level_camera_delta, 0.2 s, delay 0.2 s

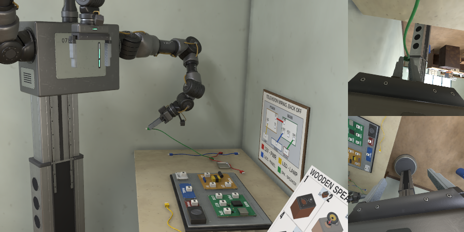R -263 96 1230, 0 100 0, -73 0 -68, 110. L -102 445 1825, -79 62 2, -2 0 -100, 15. Base. Camera 640, 0 21 98, 100 -2 0

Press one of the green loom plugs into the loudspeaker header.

R500500500 L452514394500499500486 B500500500
